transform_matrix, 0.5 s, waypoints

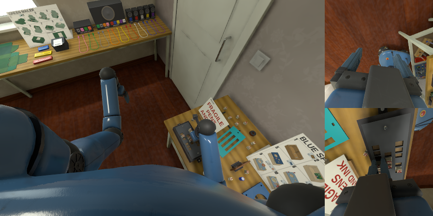R 366 -142 834, 11 0 -99, -56 83 -7, 13. L 521 368 886, 0 0 -100, 0 -100 0, 94. Base. Camera 97 12 1586, 50 9 -86, 17 -98 0
right matrix: -0.824 -0.556 0.110 0.366 -0.560 0.828 -0.005 -0.142 -0.088 -0.065 -0.994 0.834; gripper: 0.013
left matrix: 1.000 0.000 0.000 0.521 0.000 -1.000 0.000 0.368 0.000 0.000 -1.000 0.886; gripper: 0.094
base: 0.000 0.000 0.000

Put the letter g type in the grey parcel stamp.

right matrix: -0.828 -0.560 -0.003 0.369 -0.560 0.828 -0.003 -0.143 0.004 -0.001 -1.000 0.828; gripper: 0.012
